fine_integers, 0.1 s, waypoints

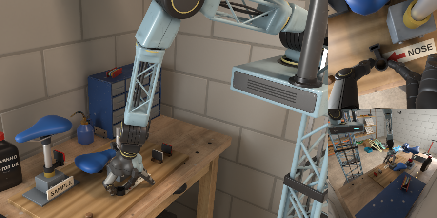R 409 510 41, 29 -1 -96, -7 -100 -1, 33, tips 0 -32 175, 30 120 161, 0 24 176, -30 120 161. Camera -490 1113 801, 69 -62 -38, -66 -75 3
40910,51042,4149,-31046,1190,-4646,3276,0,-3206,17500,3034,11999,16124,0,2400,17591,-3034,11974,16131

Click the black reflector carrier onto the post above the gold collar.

40901,50878,4100,-31085,1252,-4823,1518,0,-2235,17242,3034,11664,16363,0,1065,17219,-3034,11518,16497
